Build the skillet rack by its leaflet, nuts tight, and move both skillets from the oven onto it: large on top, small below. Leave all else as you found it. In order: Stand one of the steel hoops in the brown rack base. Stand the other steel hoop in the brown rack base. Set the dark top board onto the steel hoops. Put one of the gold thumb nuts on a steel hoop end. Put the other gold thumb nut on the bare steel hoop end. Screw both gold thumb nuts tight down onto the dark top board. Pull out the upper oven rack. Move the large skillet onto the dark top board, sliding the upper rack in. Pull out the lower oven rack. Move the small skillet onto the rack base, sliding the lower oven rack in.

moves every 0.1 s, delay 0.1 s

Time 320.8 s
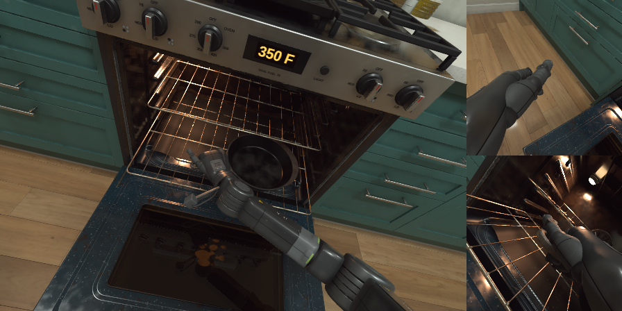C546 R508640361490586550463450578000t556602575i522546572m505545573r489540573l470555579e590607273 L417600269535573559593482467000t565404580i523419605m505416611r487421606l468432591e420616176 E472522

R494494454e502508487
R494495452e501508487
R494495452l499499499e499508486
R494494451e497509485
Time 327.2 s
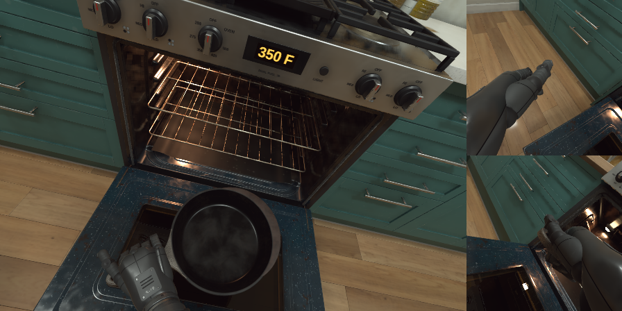C546 R477628284482586547442452566000t554604574i522546571m506544573r489539572l471551574e574623249 L417600269535573559593482467000t565404580i523419605m505416611r487421606l468432591e420616176 E472522

R479473460503494489500e459510489
R480474462503494489500e458508488
R482476466504495489500e460506489
R485480473504496489500e465504491
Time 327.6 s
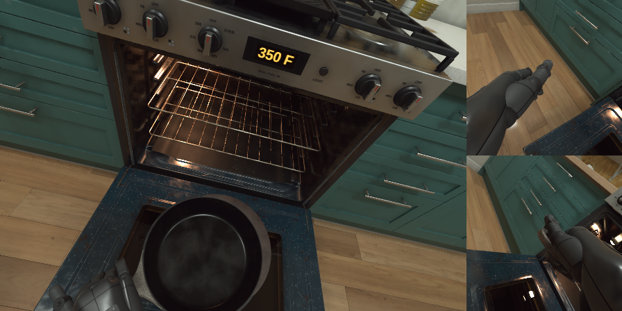C546 R468618267479587545435453560000t554604574i522546571m506544573r489539572l471551574e562625243 L417601270535573559593482467000t565404580i523419605m505416611r487421606l468432591e420616176 E472522

R492486484e475503496
Re485502499
hold
hold
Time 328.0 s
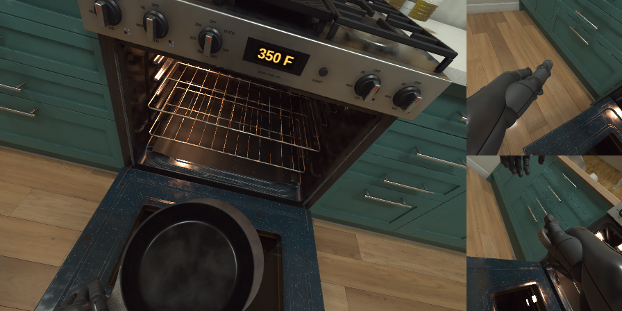C546 R465616263479587544434454559000t554604574i522546571m506544573r489539572l471551574e558625242 L417601270535573559593482467000t565404580i523419605m505416611r487421606l468432591e420616176 E472522

R501495499506500489500
R501495499507500488500
R501495499507500488500
R501495499506500488500
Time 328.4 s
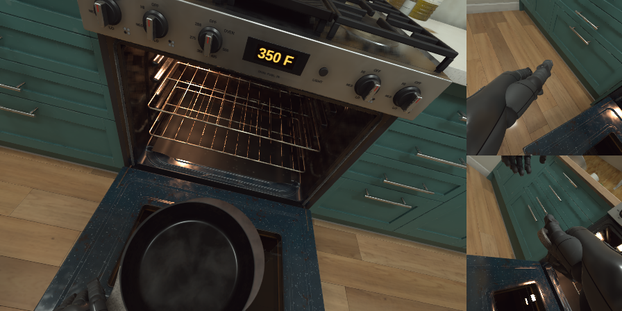C546 R465616263482587546433455559000t554604574i522546571m506544573r489539572l471551574e557625242 L417601270535573559593482467000t565404580i523419605m505416611r487421606l468432591e420616176 E472522

R501496500506500489500
hold
hold
hold
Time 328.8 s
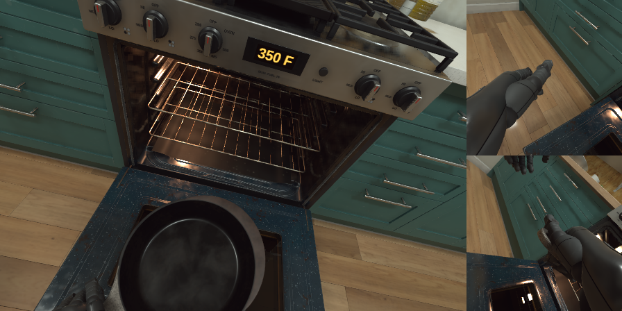C546 R466616263483587547432456558000t554604574i522546571m506544573r489539572l471551574e557625242 L417601270535573559593482467000t565404580i523419605m505416611r487421606l468432591e420616176 E472522

R501495499505500490500
R502496500
hold
hold
hold
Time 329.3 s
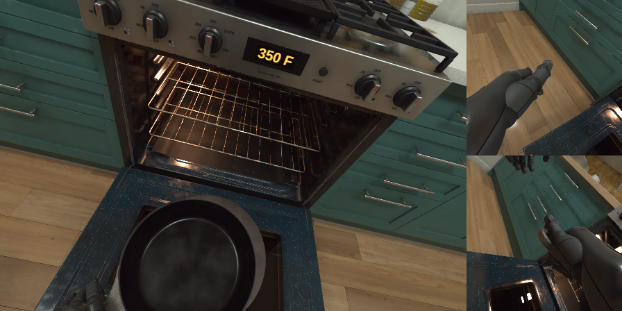C546 R466617263484587547431456558000t554604574i522546571m506544573r489539572l471551574e557625242 L417601270535573559593482467000t565404580i523419605m505416611r487421606l468432591e420616176 E472522

hold
R501492499 L501495499
R501488499e499495489 L501491499501500500500e504496503
R501483499506500491500e502489483 L501486499e508491501
R501479498506500491500e503482483 L501482499e510485499
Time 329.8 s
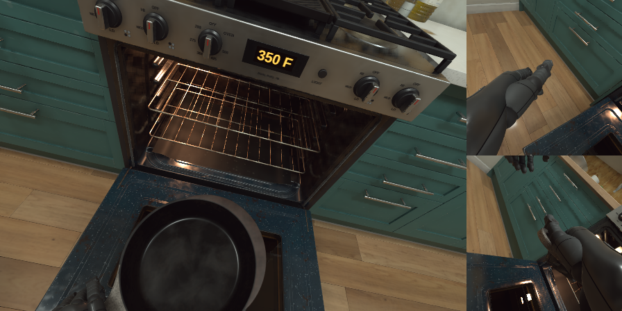C545 R465617265483586547432455557000t554604574i522546571m506544573r489539573l471551575e557627240 L416601271535572560593482467000t565404580i523419605m505416611r487421606l468432591e421618178 E472522

R500477499e501478487 L501480499e509481498
R500474499e501473487 L501477500501500501500e510476497
R500470499505500490500e502469488 L501474499e511472496
R501467499e501468488 L501471499e509470498
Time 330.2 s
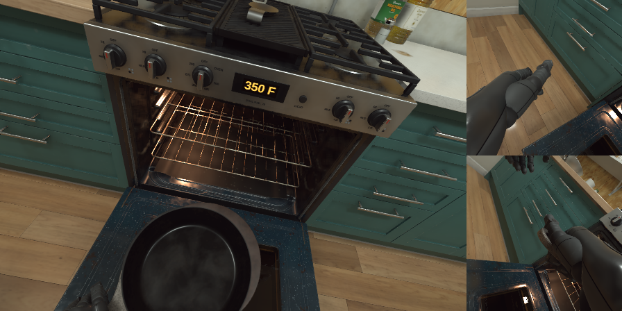C541 R460623273482586548431454555000t554604574i522546571m506544573r489539573l471551574e555632244 L411607279533572561593483469000t565404580i523419605m505416611r487421606l468432591e422625184 E472522

R501465499e499468488 L501469499e508470501
R500466499e498469489 L501470500e508471501
R500468499505500491500e499469491 L501471500e508471500
R501471499e501470493 L501474499e508471497
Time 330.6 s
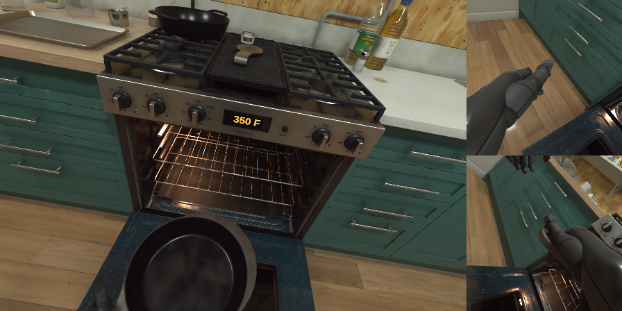C537 R456627281481586548430454554000t554604574i522546571m506544573r489539572l471551574e552633247 L407610286533572561594483470000t565404580i523419605m505416611r487421606l468432591e423626191 E472522

R501472499e500471494 L501475499e507472497
R501471499e499471495 L501475499e507472497
R500471499e498471495 L501475499e507473498
R501471499e498471495 L501475499e507472498
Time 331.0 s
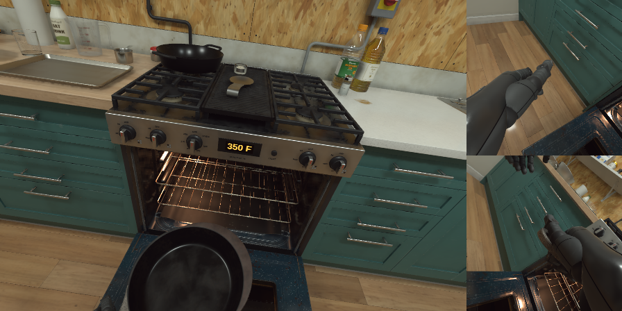C533 R451632290480586548429454554000t554604574i522546571m506544573r489539573l471551574e549637254 L402616294532572561594483470000t565404580i523419605m505416611r487421606l468432591e422631198 E472522

R501471499e498472495 L501475499e506473498
R501471499e498472495 L501475500e506473499
R500471498e497472495 L501474500e506473500
R501472499e498473496 L501477499e506474499
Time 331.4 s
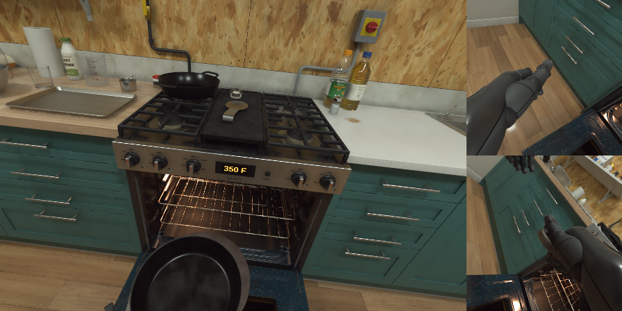C530 R447636297480586548429454553000t554604574i522546571m506544573r489539573l471551574e546639258 L398619301532572561594483471000t565404580i523419605m505416611r487421606l468432591e421632204 E472522

R501472499e497473496 L501476499e505474499
R501472499e497474496 L501476499500500500500e505474500
R500471498e496474496 L501474499e504474501
R500472499e496474496 L500477499e504475500
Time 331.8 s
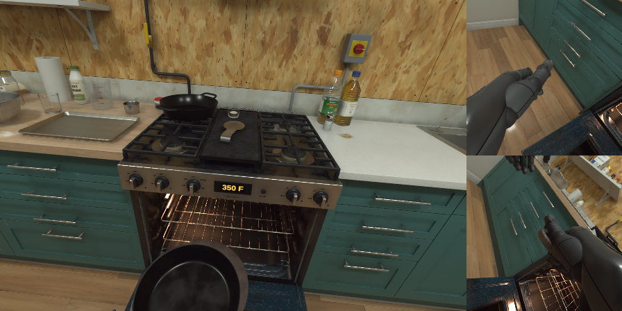C528 R444638302480585548429454553000t554604574i522546571m506544573r489539572l471551574e544638261 L395622306532572561594483471000t565404580i523419605m505416611r487421606l468432591e421632209 E472522

R501473498504500490500e497475496 L501477499500500500500e504475500
R501473499e497474496 L501476499e505475500
R501472499e497474496 L501476499e505475500
R501470499e497474496 L501475499e504475501
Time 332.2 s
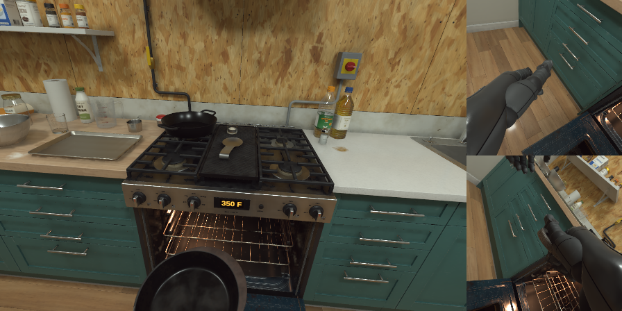C525 R441640307480586547429454553000t554604574i522546571m506544573r489539573l471551574e541639263 L392624310532572561594483471000t565404580i523419605m505416611r487421606l468432591e420633213 E472522

R501470498e496475495 L501474499e504475502
R501472498e497475495 L501476499500500500500e504475501
R501472499e496475495 L501476500e504475501
R500472499e496475495 L502475500e504475502
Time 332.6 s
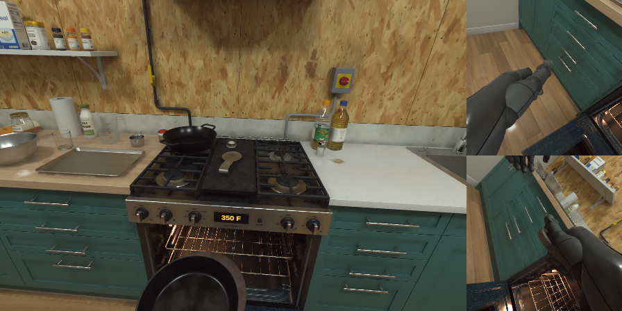C524 R439642311480586547429454553000t554604574i522546571m506544573r489539573l471551574e539641265 L390625315532572561594482471000t565404580i523419605m505416611r487421606l468432591e420635218 E472522

R500471498e496475495 L502475499e504475502
R501472498504500490500e496475495 L501477499499500500500e504476501
R501473499e496476494 L501477499e504476501
R501475499e497476493 L501478499e505477501
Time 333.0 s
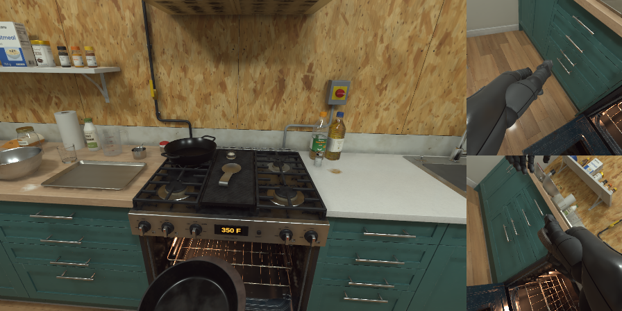C522 R438643313481586546429455554000t554604574i522546571m506544573r489539572l471551574e537641264 L388627317532573561594482471000t565404580i523419605m505416611r487421606l468432591e420635221 E472522

R501478498e498477493 L501482499e507479499
R501480499e497481493 L501485499e506483500
R501484499e497488493 L502488499e505489502
R501489499e496494494 L501492499e504495503
